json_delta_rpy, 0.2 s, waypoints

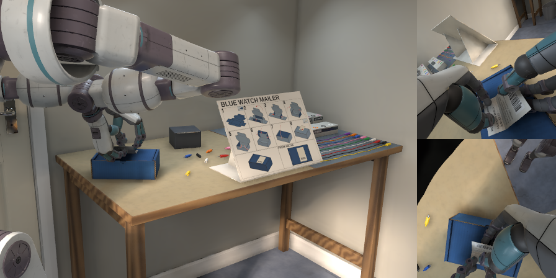R 578 -51 115, 89 -16 -43, -43 0 -90, 18, tips 21 39 153, 30 77 154, 6 78 155. L 654 -39 92, 0 0 -100, -33 94 1, 17, tips 22 -39 154, 30 -77 154, 6 -77 154. Base. Camera -807 -721 557, 93 24 -26, 25 -97 1

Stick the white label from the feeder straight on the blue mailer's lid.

{"right": {"position": {"x": -10.5, "y": -2.6, "z": -2.0}, "rotation": {"roll": -0.1, "pitch": 0.1, "yaw": 0.1}, "grip": 0.29, "thumb": {"thumb_x": 0.0, "thumb_y": -7.0, "thumb_z": 0.0}, "index": {"index_x": 0.0, "index_y": 7.4, "index_z": 0.9}, "middle": {"middle_x": 0.0, "middle_y": 13.0, "middle_z": -2.0}}, "left": {"position": {"x": 0.4, "y": 1.3, "z": -6.7}, "rotation": {"roll": -0.2, "pitch": -0.1, "yaw": 0.0}, "thumb": {"thumb_x": -1.9, "thumb_y": 0.7, "thumb_z": 0.2}, "index": {"index_x": -0.2, "index_y": 0.2, "index_z": 0.3}, "middle": {"middle_x": 0.0, "middle_y": 0.3, "middle_z": -0.1}}, "base": {"forward": 0.1, "left": 0.0, "turn_left": 0.0}}
